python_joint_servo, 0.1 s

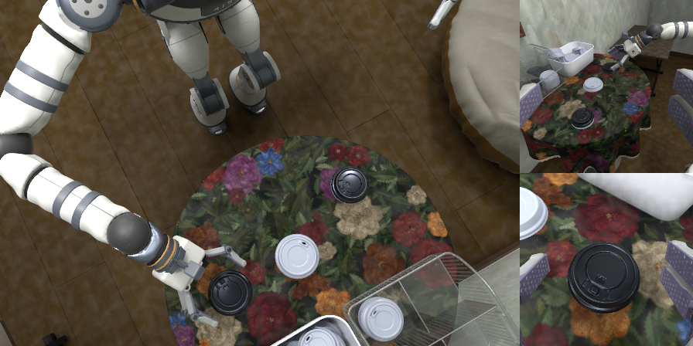R joints 85 65 117 101 69 37 1, 589 -261 751, 71 37 -60, 54 -84 11, 110. L joints 152 105 88 140 -43 -44 153, 331 190 1013, 51 -83 -22, -85 -52 -4, 120. Torso joints 340. Camera 578 -171 1663, -18 8 -98, 48 88 -1
right.servo_j([1.486, 1.128, 2.048, 1.768, 1.209, 0.653, 0.018])
right.gripper.move(0.110)
left.servo_j([2.660, 1.839, 1.541, 2.437, -0.754, -0.769, 2.672])
left.gripper.move(0.120)
torso.move(0.340)

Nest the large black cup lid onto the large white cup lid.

right.servo_j([1.446, 1.089, 2.051, 1.726, 1.170, 0.622, 0.016])
right.gripper.move(0.107)
left.servo_j([2.660, 1.839, 1.540, 2.437, -0.753, -0.769, 2.670])
